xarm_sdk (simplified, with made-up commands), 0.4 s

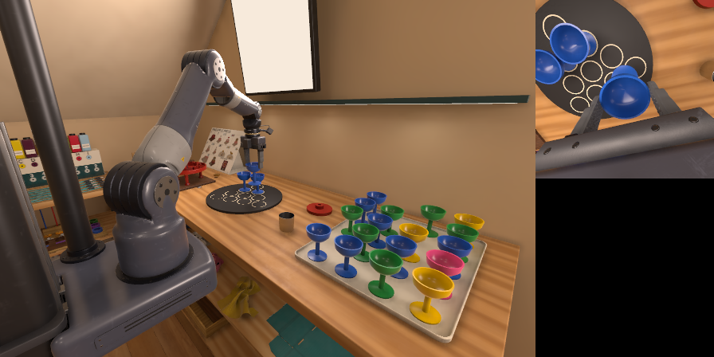R 574 266 188, 1 -1 -100, 7 -100 1, 71. Base. Camera -67 -523 445, 64 70 -30, 73 -68 -2
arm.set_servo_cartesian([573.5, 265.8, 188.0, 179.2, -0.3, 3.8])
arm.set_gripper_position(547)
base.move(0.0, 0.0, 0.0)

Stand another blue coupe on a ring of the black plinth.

arm.set_servo_cartesian([579.5, 351.5, 146.9, 179.4, -0.1, 9.0])
arm.set_gripper_position(505)
base.move(0.2, -0.2, 0.0)
